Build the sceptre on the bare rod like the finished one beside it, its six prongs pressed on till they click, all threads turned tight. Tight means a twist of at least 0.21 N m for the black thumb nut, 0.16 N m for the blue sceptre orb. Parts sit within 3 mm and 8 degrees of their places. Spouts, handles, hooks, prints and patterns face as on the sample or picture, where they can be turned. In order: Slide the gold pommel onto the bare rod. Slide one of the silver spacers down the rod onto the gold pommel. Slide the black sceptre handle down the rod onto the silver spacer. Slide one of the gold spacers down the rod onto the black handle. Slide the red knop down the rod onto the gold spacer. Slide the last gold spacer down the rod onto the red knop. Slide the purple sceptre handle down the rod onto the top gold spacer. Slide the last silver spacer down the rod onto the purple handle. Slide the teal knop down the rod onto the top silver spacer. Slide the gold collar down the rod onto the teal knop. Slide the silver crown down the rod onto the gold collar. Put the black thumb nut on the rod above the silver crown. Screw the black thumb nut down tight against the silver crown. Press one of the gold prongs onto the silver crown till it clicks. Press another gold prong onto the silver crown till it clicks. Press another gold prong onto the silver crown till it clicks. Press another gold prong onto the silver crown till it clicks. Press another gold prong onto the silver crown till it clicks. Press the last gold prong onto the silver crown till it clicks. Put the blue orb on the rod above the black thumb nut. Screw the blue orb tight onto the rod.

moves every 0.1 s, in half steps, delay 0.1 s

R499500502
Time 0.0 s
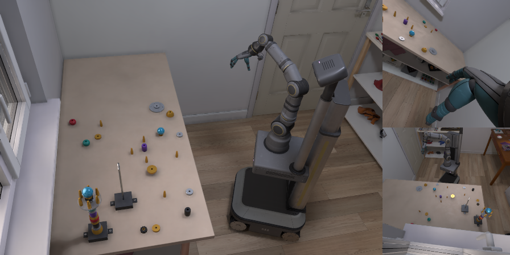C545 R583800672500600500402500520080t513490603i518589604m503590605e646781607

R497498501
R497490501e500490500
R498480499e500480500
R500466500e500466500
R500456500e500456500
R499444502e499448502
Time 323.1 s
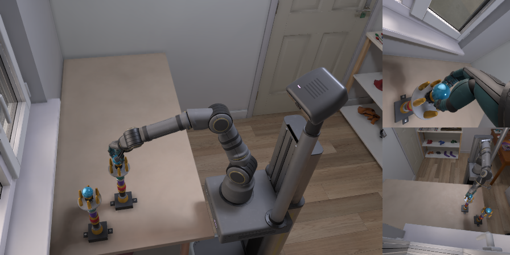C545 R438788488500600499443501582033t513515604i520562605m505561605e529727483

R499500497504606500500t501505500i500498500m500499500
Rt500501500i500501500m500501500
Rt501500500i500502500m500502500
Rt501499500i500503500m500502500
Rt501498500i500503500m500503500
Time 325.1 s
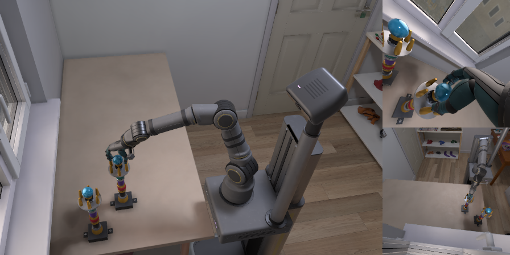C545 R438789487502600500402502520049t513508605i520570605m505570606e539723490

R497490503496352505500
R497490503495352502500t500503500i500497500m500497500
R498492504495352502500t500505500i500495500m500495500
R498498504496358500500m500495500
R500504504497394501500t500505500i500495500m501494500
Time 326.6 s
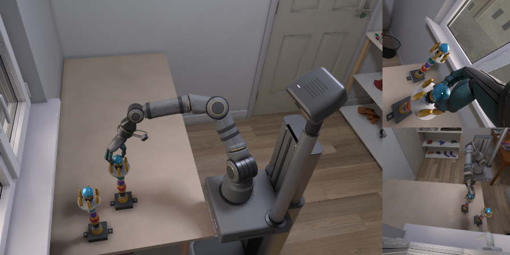C545 R438788487501600501409501459033t511515604i520562605m506561605e538729505

R502500501499648502500t505517497
R500500500501648503500e490478398
R500498500501650503500
R498498499503650503500
R498500499503652503500
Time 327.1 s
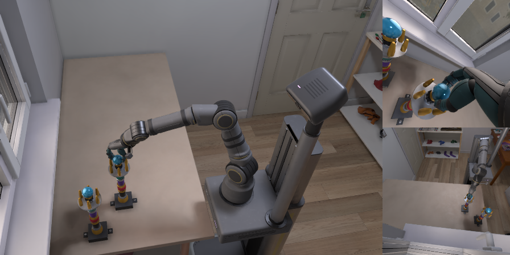C545 R438788488501600499415502553033t512516604i520562605m506561605e536724485

R496500498504650502500
R497500497504644502500t502513497i499494499m499494498
R497500497504606500500t501505500i500498500m500498500
Rt501500500i500501500m500501500
Rt502499500i500502500m501502500
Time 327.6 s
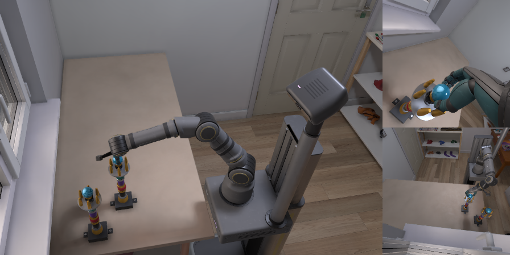C545 R438788488500600499485500599034t511514605i520562605m505561605e521733480

Rt502499500i500503500m500502500
Rt501498500i500503500m500502500
Rt500495500i500506500m500506500
Rt500494500i500506500m500508500
Rt500496500m500505500
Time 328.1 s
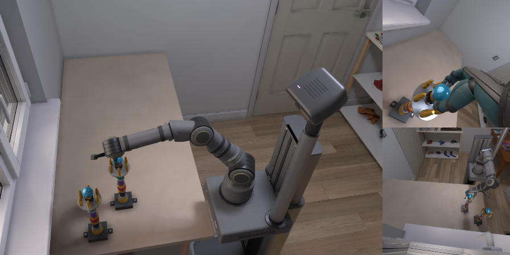C545 R438788487500600501495499600041t512512605i520566605m505566606e518735478

hold
R499500502500494500500
R499500502498456499500e535470519
R499498502498414499500
R502498501498376499500
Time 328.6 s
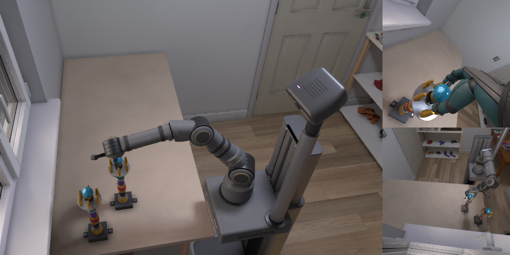C545 R437788487500600500486500599050t512508605i520570605m505571606e521732480

R504498500500360500500
R503500499499354502500
R503500499499352502500e579468539
R500500500499352502500
R499498502499352502500
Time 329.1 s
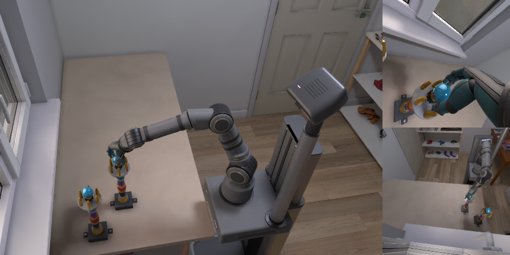C545 R438788487501600500412502548050t512508605i520570605m505571606e538723487

R497496503499352502500
R496494505498352504500e482568648
R496490505496352505500
R496490505494352504500t500503500i500497500m500497500
R498492506495352502500t500505500i500495500m500495500
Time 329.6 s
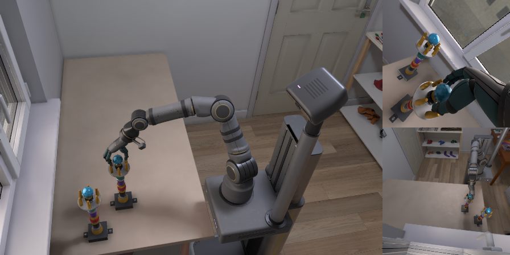C545 R438788487501600502412502453050t512508605i520570605m505571606e535734511

R498498504496358500500i500495500m500495500
R500504504497396501500t500505500i500495500m500495500
R502506501498438499500t500504500i500495500m500494500
Rt500504500i500495500m500494500
R500500500500500500500t500501500i500501500m500499500
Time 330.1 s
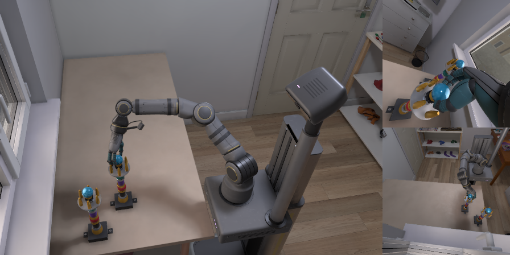C545 R438788487500600499467499406036t512514605i520564605m505563606e521750515

R500500500500542500500t501506499i500498500m500497499
R500498500500588500500t501512498i500495499m500495498
R500498500500624500500t501517496i499491498m500492497
R503500499500642500500t502514497i499493499m500493498e598384448
R501502498500646500500t503515497i499493499m500493498
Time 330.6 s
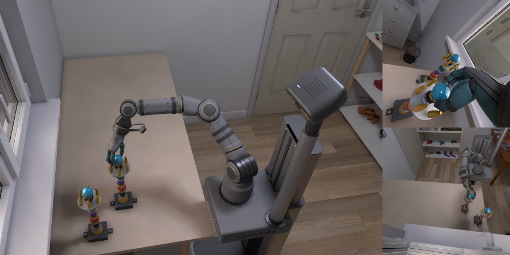C545 R438788487500600500431500427033t511516604i520562605m505562605e533738514

R501504498500648500500
R501502498500648500500
R501500498500650500500t504515497
R501498498501650503500
R500498500501650503500
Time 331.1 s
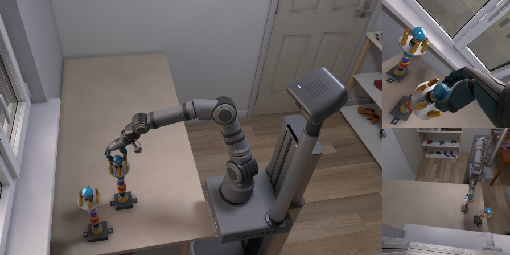C545 R438788487502600500400502507033t511516604i520562605m505562605e539724493

R498498499503650503500e439522455
R496498498503650503500
R496500498504650502500
R496500498504644500500t503511498i499494499m500495499
R498500499504606500500t501504500i500499500m500499500
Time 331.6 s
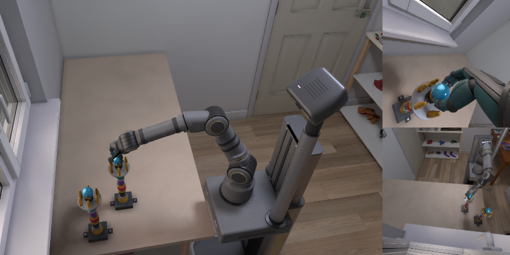C545 R438788488500600499460501592033t511516604i520562605m505561605e524730481

Rt501500500i500501500m500501500
Rt501500500i500502500m500502500
Rt502499500i500503500m500502500
Rt502499500i500503500m500503500
R498500499t502495500i500506500m500506500
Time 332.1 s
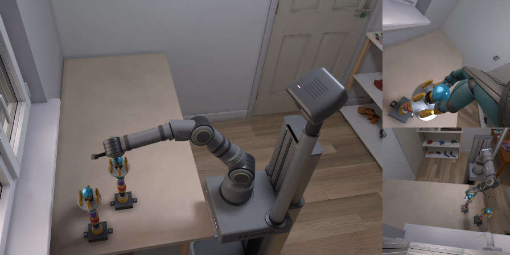C545 R438788487500600500495500600038t510513604i520564605m505564605e518735479

Rt502493500i500506500m500506500
Rt501495500
Rt501498500
R500500500500494500500m500501500
R500498500500456500500
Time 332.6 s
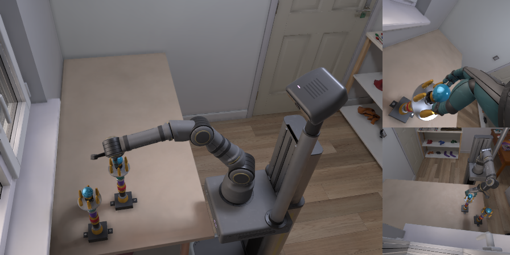C545 R438788487500600500495500600050t512508604i520570605m506570605e518735479

R499498502500414500500
R502498501500376500500
R504498502500360500500e602438536
R503500499500354500500
R502500501500352500500
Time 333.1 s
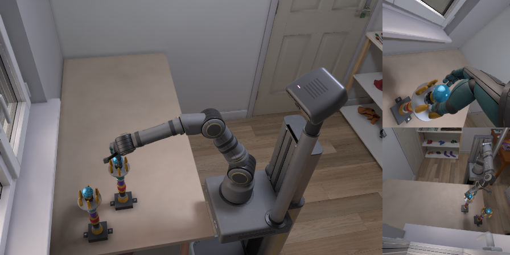C545 R438788487500600500437500578050t513508604i520571605m506570605e533724484

R500500500500352500500
R499500502499352502500
R497498503498354504500e505536619
R494494504497352503500
R494490504497352503500
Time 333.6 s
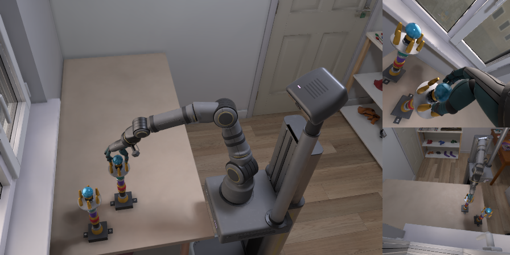C545 R438789487502600502400502491050t513508604i520571605m506570605e539726499

R496488505495352502500t500503500i500497500m500497500
R498492504495352502500t500505500i500495500m500495500
R500498504496358500500t500505500i500495500
R501502503496394500500t500505500i500495500m500495500
Rt500504500i500495500m500495500
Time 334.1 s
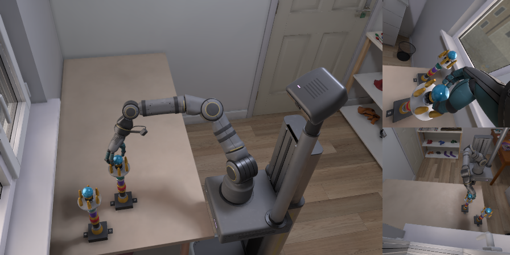C545 R438787487500600501444501417042t513512604i520567605m506566605e528744515

Rt500504500i500495500m500495500
R500500500500500500500t500504500i500495500m500495500
R499500502502542501500t500503500i500499500m500499500
R499500502502588501500t501509499i499496499m500497499
R502500501500624500500t501516497i499494499m500494498
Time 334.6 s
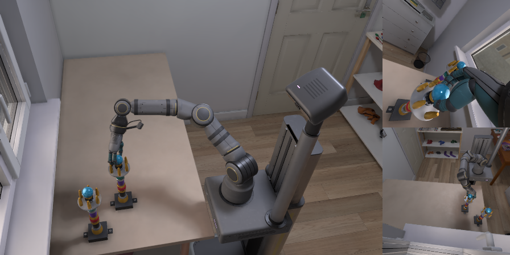C545 R438788487500600500460500409035t513514605i520562606m506562605e525746515

R502502501500642500500t501516497i499493499m500493498e598384448
R501504498500646500500t501517496i499490498m499491497
R500504500500648500500t502517496
R500504500500648500500t503517496
R500502500499648502500
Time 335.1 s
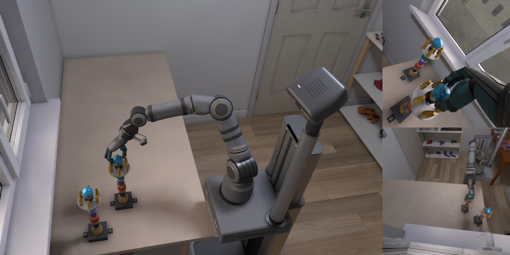C545 R438788487501600501402501478032t511516604i520561605m505561605e539725498

R500500500499648502500
R500500500501650503500
R499500502503650503500e438524457
R498500499504650502500
R498500499504650502500
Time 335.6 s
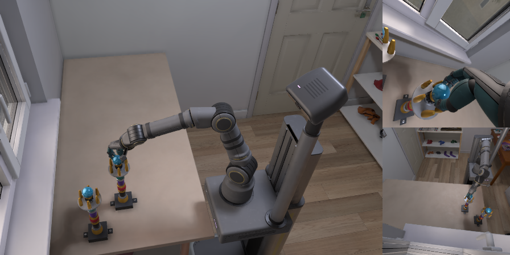C545 R438788487501600498421502562032t512517604i520562605m505561605e536723484

R498500499504644500500t502513498i499493499m500494499
R498500499504606500500t501505500i500498500m500498500
Rt501500500i500501500m500501500
Rt501500500i500502500m500502500
Rt502499500i500503500m500502500
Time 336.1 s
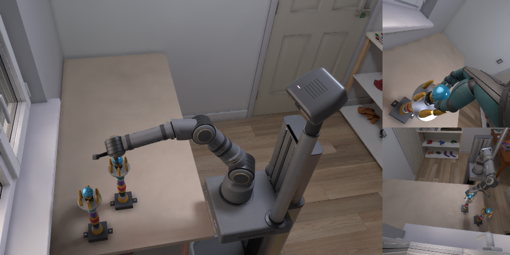C545 R438788488499600500492500600034t511514605i520561605m505562605e519734479

Rt501499500i500503500m500503500
Rt501495500i500506500m500506500
Rt501493500i500507500m500506500
Rt501495500
Rm501503500
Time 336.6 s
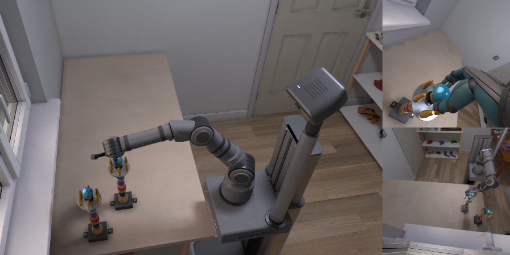C545 R438788487500600501495499600047t512509605i520569605m505569605e518735478

R500500500498496499500
R500500500498462499500
R500500500498418499500
R502498501500380500500
R502498501500360500500
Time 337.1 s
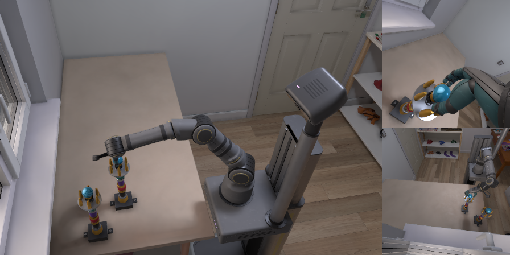C545 R437788487500600500481500598050t512508605i520571605m506571605e521732480

R503498499500354500500
R502500501500352500500e579466539
R502500501499352502500
R499500502499352502500
R497498503498352504500e506530615
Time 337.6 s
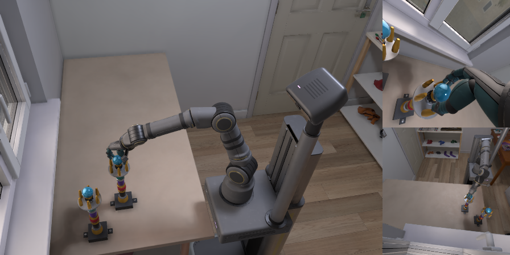C545 R438788487502600500409502541050t512508605i520571605m506571605e538723486

R494494504498352504500
R494490504496352505500
R496488505496352505500t500502500i500498500m500498500
R498492504495352502500t500505500i500495500m500495500
R498498504496356500500
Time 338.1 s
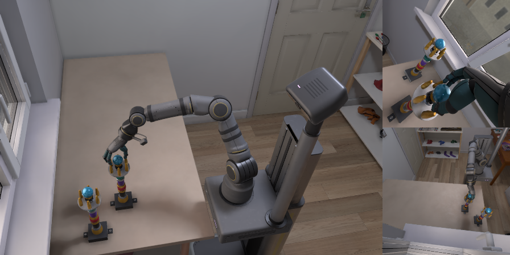C545 R438788487500600501421501438049t513508605i520570605m506570605e532737513

R501504503496390498500t500505500i500495500m500495500
R501506503498434499500t500504500i500495500m500495500
R502504501t500504500i500495500m500495500
R502500501500496500500t500504500i500495500m500495500
R500498500500538500500t500502500i500499500m500499500
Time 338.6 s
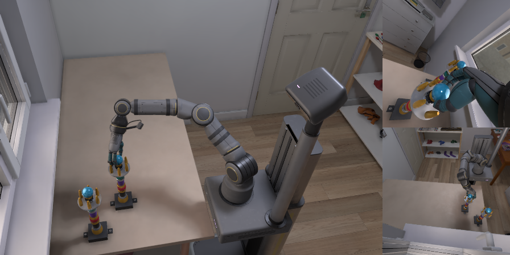C545 R438788487500600500468500405036t513514605i520563605m506563605e521749514

R500498500500584500500t501508499i499496499m500497499e573438511
R500498500500622500500t501515497i499493499m500494498
R503500499500640500500t502516496i499492498m499493497
R501502498500646500500t502517496i499490498m499491498
R501504498500648500500
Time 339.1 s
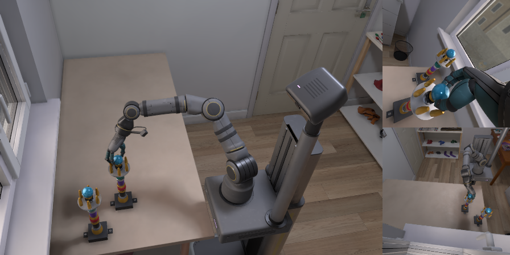C545 R438788487501600500420501440032t512516604i520562605m505561605e536733509

R500502500500648500500
R500502500499648502500t504517496
R500500500501648503500
R500500500501650503500
R498498499503650503500
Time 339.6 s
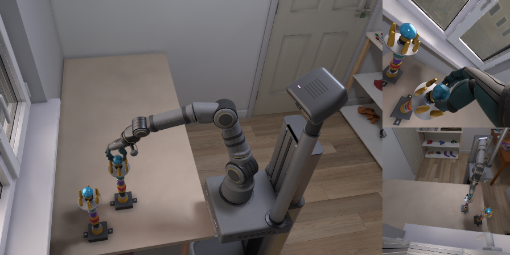C545 R438788487501600499406502534032t511517604i520562605m505561605e538723485

R498500499504650502500e416540467
R498500499504650502500
R498500499504646500500t503513498i499492499m500493498
R498500499504610500500t501505499i500497499m500498499
R499500497503566499500t500501500i500501500m500501500
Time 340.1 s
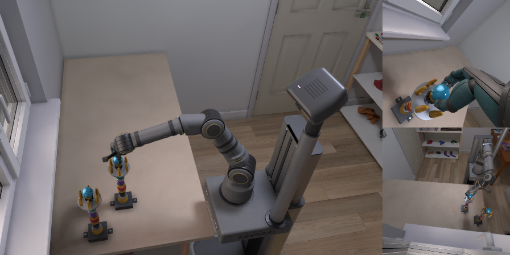C545 R438788488499600499467501595032t511516604i520561605m505561605e525729481

Rt501500500i500502500m500502500
Rt502499500i500503500m500502500
R500500500501502498500t501498500i500503500m500502500
Rt501495500i500505500m500505500
Rt501494500i500507500m500507500
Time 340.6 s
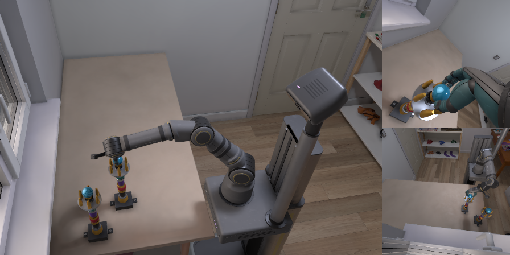C545 R438788487499600500496500600037t511514604i521564605m505564605e518735478

hold
hold
R500500500500456500500
R500500500500412500500
R502498501500372500500
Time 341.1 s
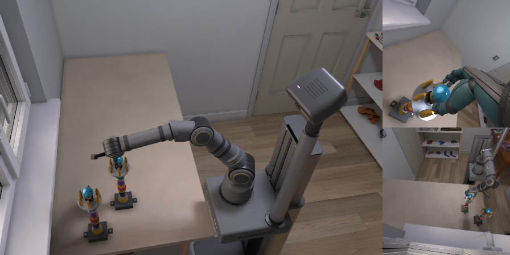C545 R438788487500600500493500600049t512508604i521571605m505570605e519734478

R502498501500358500500m501500500
R502498501500354500500
R500500500500352500500e574468542
R500500500499354502500
R499500502499356502500
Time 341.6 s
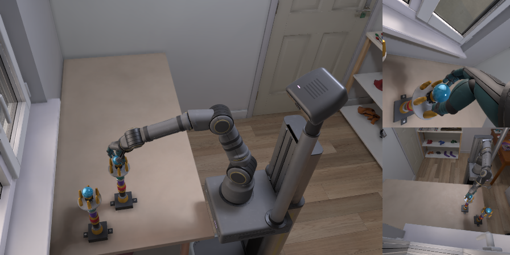C545 R438788487501600500417501556050t512508604i521571605m506571605e537723484

R497498503499358502500
R497494503497356503500e484558638
R495492502497354503500
R496490505495352502500t500503500i499497500m500498500
R498492506495350502500t500506500i500495500m500495500
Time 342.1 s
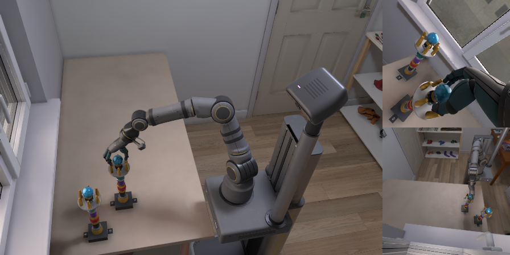C545 R438788487501600502411502455050t512508604i520571605m506570605e535732508

R498496504496356500500i500495500
R500502504496390500500t500505500i500495500m500495500
Rt500504500i500495500m500495500
R502504501t500504500i500495500m500495500
R503500499500496500500t500504500i500495500m500495500
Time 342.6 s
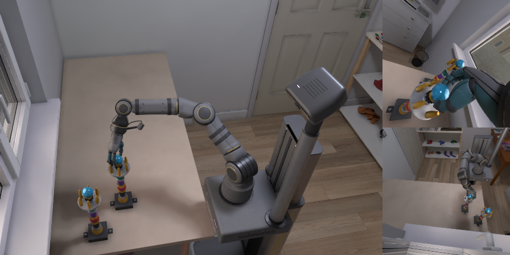C545 R438788487500600499467499406036t512515604i520564605m506563605e521749514

R500500500500538500500t500502500i500499500m500499500
R500500500502582501500t501508499i499497500m500497499
R500500500500622500500t502515497i499494499m499494498
R503500499500640500500t502516497i499493499m499493498e598388448
R501502498500646500500t502513497m500495498
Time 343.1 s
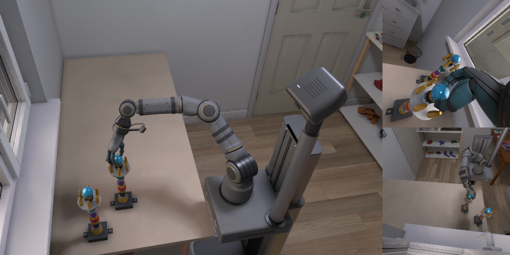C545 R438788487500600500440500420033t512516604i520562606m506561605e529741514

R501504498500648500500t503515497i499493498m500494498
R501504498500648500500
R501502498499648502500t504515497
R500500500501648503500
R498498499501650503500
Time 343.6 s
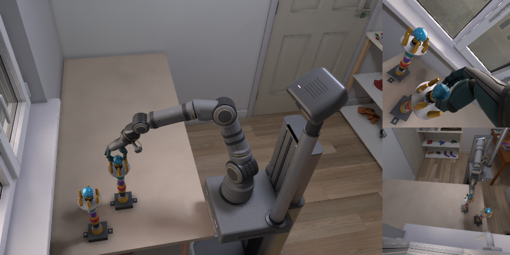C545 R438788487502600500400502505032t510517604i520562605m505562604e540723492

R498498499503650503500
R496498498503652503500e417538465
R496498500504650502500
R496500500504646502500t503511498i499494499m500495499
R498500499504610500500t501504500i500498500m500498500
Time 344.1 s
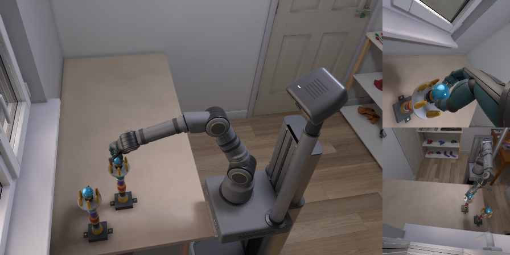C545 R438788487500600498450501586032t511517604i520562605m505561605e529727481

Rt501500500i500501500m500501500
R498500499503528499500t501500500i500502500m500502500
Rt501499500i500503500m500502500
R500500500t501498500i500503500m500503500
Rt501495500i500506500m500505500
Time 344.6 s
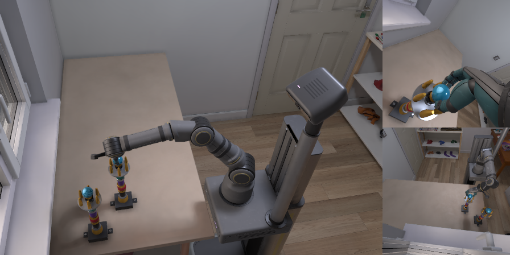C545 R438788487500600500496500600037t510514604i520564605m505564605e518735478

Rt502493500m500506500
Rt502495500i500504500
Rm500503500
R500500500500494500500
R500500500500460500500
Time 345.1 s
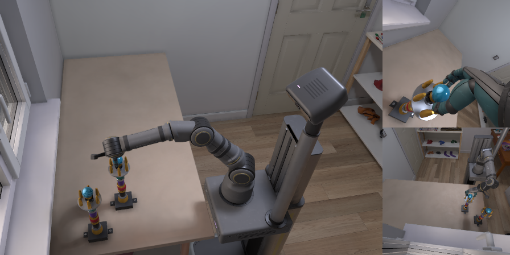C545 R438788487500600500496500600049t513508604i520570605m505570605e518734478

R499498502500418500500
R499498502500380500500
R502498501500360500500
R503500499500354500500
R503500499500352500500e578468541
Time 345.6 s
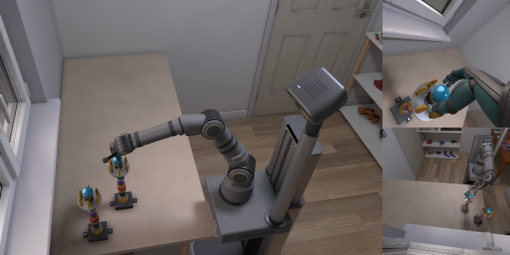C545 R438788487501600500439500579049t513508604i520570605m505570605e533724482

R500500500499354502500
R498498504499356502500
R497498503499356502500
R495496502498356504500
R495492502497354503500e463582645
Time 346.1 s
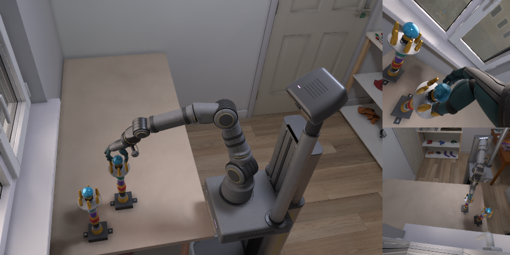C545 R438789487502600501400502504049t513508604i520570605m505571605e540723491

R497490503495352502500t500503500i500498500m500499500e439606635
R498490504495350502500t500506500i500495500m500495500
R498496506496354500500
R500502504496386500500t500505500i500495500m500495500
Rt500504500i500495500m500495500
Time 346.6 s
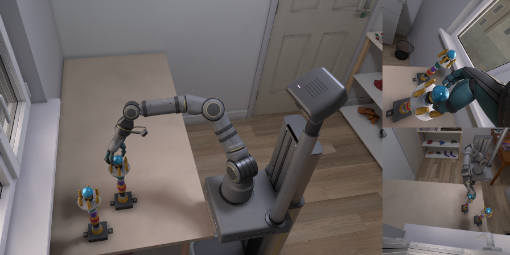C545 R438787487500600501442501419041t513512604i520566605m505567605e529741514

R502504501498470499500t500504500m500495500
R502500501500494500500t500499500i500499500m500495500
R500500500500532500500t500499500i500501500m501500500
R500500500500576500500t500507499i500497500m500498499
R500498500500614500500t501516497i499493499m500495498
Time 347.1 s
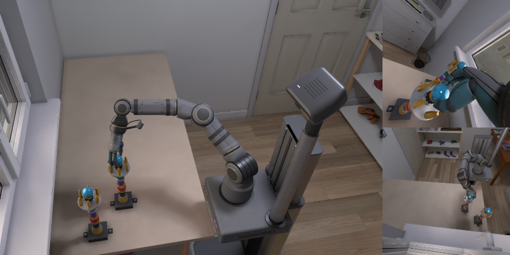C545 R438788487500600500466500406036t513514604i520563605m505562605e522748514

R502500501500634500500t502521495i499490498m499491497
R501502498500640500500t502514497i499493498m500493498
R501504498500642500500t503514497i499493499
R500504500500642500500t504516497i499493499m500493498
R500502500500642500500t504519496i499492499m500492498
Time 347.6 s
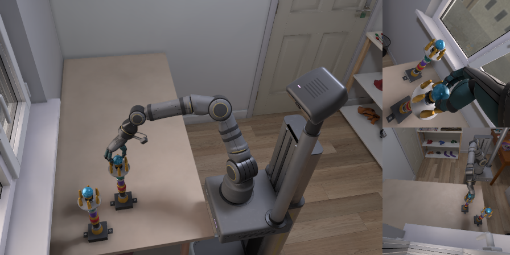C545 R438788487501600501404501470032t511517604i520561605m505561604e539725498

R500500500499642502500t505519496
R500498500501640503500i499491498m500491498
R497498501502610505500
R497498501503570503500
Rt510517496i498491498m499490497
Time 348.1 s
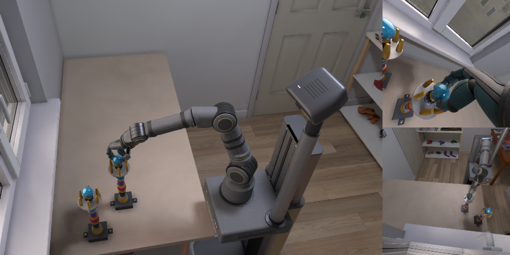C545 R438788488500600499416501554030t507518604i521561605m506561605e537723483

hold
Rt513517496
hold
R497500497501506498500e493504506
R496502494501524498500t513518495m500494498
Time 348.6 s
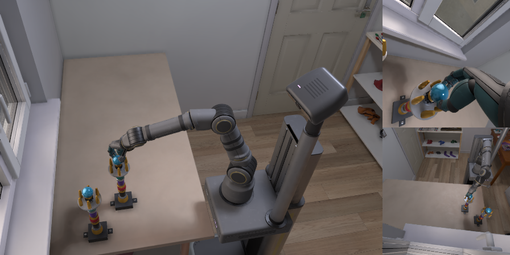C545 R438788488499600500421499561029t508518604i520561605m505559604e537723482

R496502494500536500500
R494502493500532500500
R494500493500520500500
Rt515518495i498491498
hold
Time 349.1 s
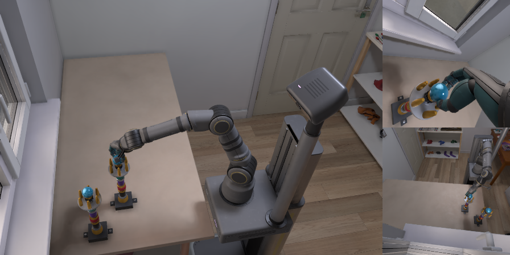C545 R439788488499600500432499573028t507519604i520561605m505559604e534724482

hold
R494502493501520498500
R494502493499536497500
R494502493501538498500
hold
